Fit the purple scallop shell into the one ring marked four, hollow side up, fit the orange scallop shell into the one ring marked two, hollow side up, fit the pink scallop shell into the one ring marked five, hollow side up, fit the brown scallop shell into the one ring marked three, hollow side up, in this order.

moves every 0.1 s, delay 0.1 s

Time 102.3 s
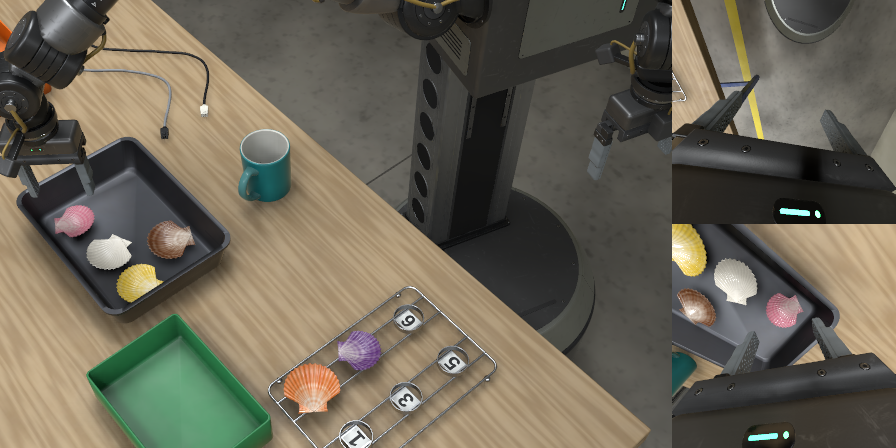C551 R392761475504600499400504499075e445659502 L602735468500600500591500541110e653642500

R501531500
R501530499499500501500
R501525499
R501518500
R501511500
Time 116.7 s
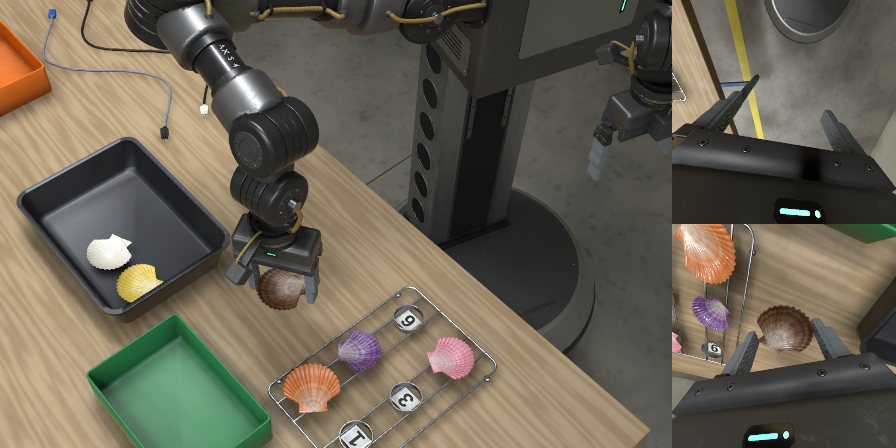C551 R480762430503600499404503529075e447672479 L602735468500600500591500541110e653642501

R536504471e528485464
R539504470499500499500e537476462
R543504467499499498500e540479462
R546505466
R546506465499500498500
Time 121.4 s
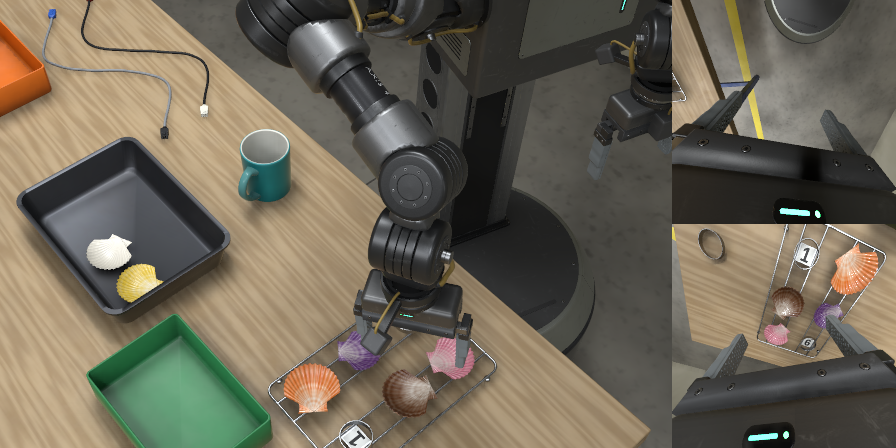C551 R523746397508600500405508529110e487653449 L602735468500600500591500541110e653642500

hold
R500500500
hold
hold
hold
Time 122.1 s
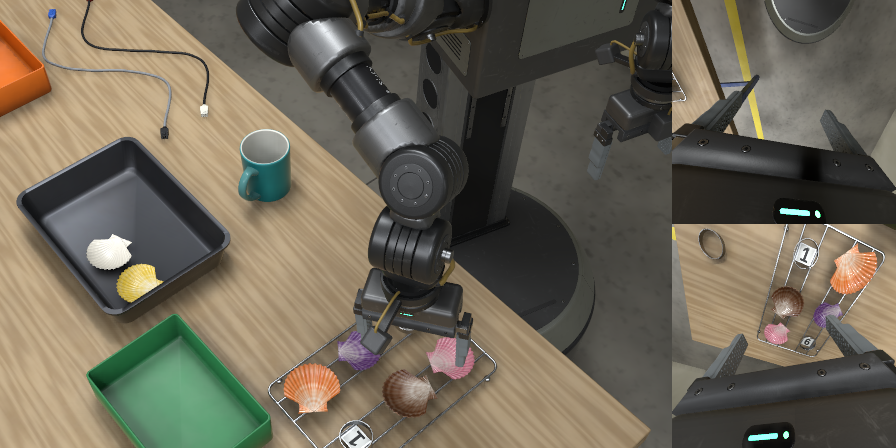C551 R523746397508600500405507529110e488653449 L602735468500600500591500541110e653642500

done
